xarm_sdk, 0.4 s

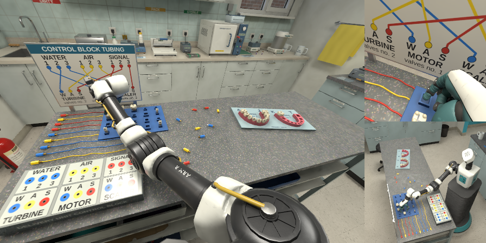R 774 -243 955, 21 37 -91, 87 -50 0, 29, tips 15 17 124, 16 77 125, 7 43 74, -10 40 66, -21 39 59. Base. Head -46 35. Camera 100 -66 1385, 51 -58 -63, -71 -70 7
arm.set_servo_cartesian([773.8, -243.0, 954.7, -179.8, -25.0, 59.9])
arm.set_gripper_position(253)
arm.move_thumb(15.2, 16.5, 124.1)
arm.move_index(15.6, 76.8, 125.4)
arm.move_middle(6.7, 43.3, 74.1)
arm.move_ring(-9.7, 40.0, 65.9)
arm.move_little(-21.0, 38.7, 59.2)
base.move(0.0, 0.0, 0.0)
head.move(-45.8, 35.4)

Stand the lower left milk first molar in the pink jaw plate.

arm.set_servo_cartesian([773.8, -243.4, 920.8, -179.8, -24.9, 59.9])
arm.set_gripper_position(167)
arm.move_thumb(15.3, 23.7, 124.1)
arm.move_index(15.6, 68.3, 125.5)
arm.move_middle(6.7, 43.7, 73.3)
arm.move_ring(-9.7, 40.1, 65.7)
arm.move_little(-21.1, 38.9, 58.8)
